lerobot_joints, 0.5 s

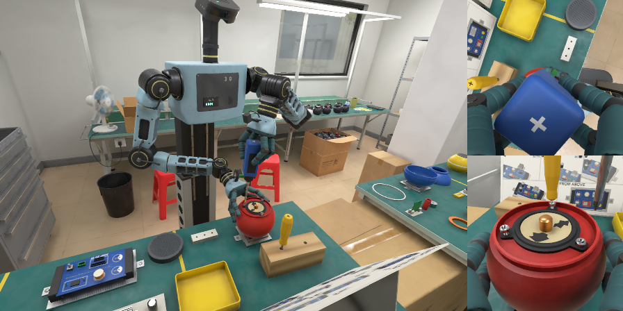R joints -8 19 -54 107 -66 -56 173, 431 -56 100, 95 0 -31, 0 -100 -1, 112, tips 19 -63 131, 19 66 130, -19 70 128, -19 -69 129. L joints 63 7 -55 96 65 -100 81, 438 -81 311, 6 -35 -93, -99 -11 -2, 30, tips 20 21 129, 19 -25 130, -19 -15 129, -19 12 127. Torso joints 914. Base. Camera 897 -499 614, -72 54 -43, 58 81 4
{"right_j1.pos": -8.1, "right_j2.pos": 19.2, "right_j3.pos": -54.0, "right_j4.pos": 106.6, "right_j5.pos": -66.5, "right_j6.pos": -56.3, "right_j7.pos": 172.8, "right_grip.pos": 100, "right_thumb_x.pos": 18.9, "right_thumb_y.pos": -63.0, "right_thumb_z.pos": 130.7, "right_index_x.pos": 18.6, "right_index_y.pos": 66.0, "right_index_z.pos": 130.2, "right_middle_x.pos": -18.6, "right_middle_y.pos": 70.4, "right_middle_z.pos": 128.4, "right_ring_x.pos": -18.6, "right_ring_y.pos": -68.7, "right_ring_z.pos": 129.0, "left_j1.pos": 63.1, "left_j2.pos": 6.9, "left_j3.pos": -55.1, "left_j4.pos": 96.4, "left_j5.pos": 65.2, "left_j6.pos": -100.1, "left_j7.pos": 80.5, "left_grip.pos": 27, "left_thumb_x.pos": 19.7, "left_thumb_y.pos": 21.4, "left_thumb_z.pos": 129.0, "left_index_x.pos": 18.6, "left_index_y.pos": -24.6, "left_index_z.pos": 130.3, "left_middle_x.pos": -18.6, "left_middle_y.pos": -15.5, "left_middle_z.pos": 128.7, "left_ring_x.pos": -18.6, "left_ring_y.pos": 12.1, "left_ring_z.pos": 127.1, "t1.pos": 914.4, "forward.pos": 0.0, "left.pos": 0.0, "turn_left.pos": 0.0}

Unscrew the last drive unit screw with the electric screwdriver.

{"right_j1.pos": -7.9, "right_j2.pos": 18.9, "right_j3.pos": -53.9, "right_j4.pos": 106.1, "right_j5.pos": -66.4, "right_j6.pos": -56.4, "right_j7.pos": 172.8, "right_grip.pos": 88, "right_thumb_x.pos": 17.6, "right_thumb_y.pos": -31.3, "right_thumb_z.pos": 133.9, "right_index_x.pos": 21.6, "right_index_y.pos": 23.1, "right_index_z.pos": 134.2, "right_middle_x.pos": -16.6, "right_middle_y.pos": 14.7, "right_middle_z.pos": 133.3, "right_ring_x.pos": -15.6, "right_ring_y.pos": -28.7, "right_ring_z.pos": 135.0, "left_j1.pos": 62.4, "left_j2.pos": 7.4, "left_j3.pos": -56.6, "left_j4.pos": 98.8, "left_j5.pos": 65.4, "left_j6.pos": -99.5, "left_j7.pos": 82.8, "left_grip.pos": 13, "left_thumb_x.pos": 18.9, "left_thumb_y.pos": -0.9, "left_thumb_z.pos": 119.8, "left_index_x.pos": 18.6, "left_index_y.pos": 11.9, "left_index_z.pos": 111.7, "left_middle_x.pos": -18.6, "left_middle_y.pos": 11.2, "left_middle_z.pos": 113.6, "left_ring_x.pos": -18.6, "left_ring_y.pos": -10.7, "left_ring_z.pos": 113.5, "t1.pos": 915.0, "forward.pos": 0.0, "left.pos": 0.0, "turn_left.pos": 0.0}
